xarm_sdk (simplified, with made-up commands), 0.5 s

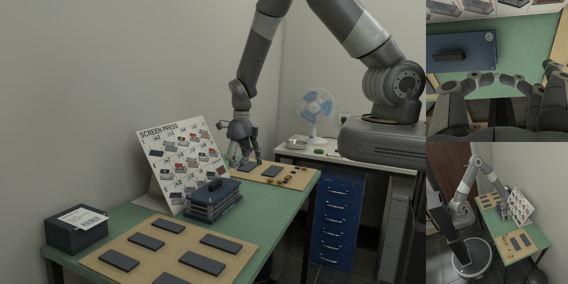R 499 -7 128, 0 0 -100, -14 -99 0, 9, tips 0 -18 158, 30 100 173, 0 15 160, -30 100 174. Base. Camera 89 968 481, 46 -85 -24, -88 -48 2
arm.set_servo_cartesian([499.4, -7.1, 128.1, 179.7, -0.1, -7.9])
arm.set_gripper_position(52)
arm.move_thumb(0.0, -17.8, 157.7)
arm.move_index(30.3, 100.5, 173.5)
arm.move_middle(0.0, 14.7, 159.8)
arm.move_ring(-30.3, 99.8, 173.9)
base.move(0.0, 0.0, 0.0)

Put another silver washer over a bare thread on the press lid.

arm.set_servo_cartesian([498.2, 3.9, 106.7, 180.0, 0.0, -7.8])
arm.set_gripper_position(0)
arm.move_thumb(0.0, -15.1, 156.6)
arm.move_index(30.3, 101.0, 173.3)
arm.move_middle(0.0, 10.5, 157.9)
arm.move_ring(-30.3, 99.8, 173.4)
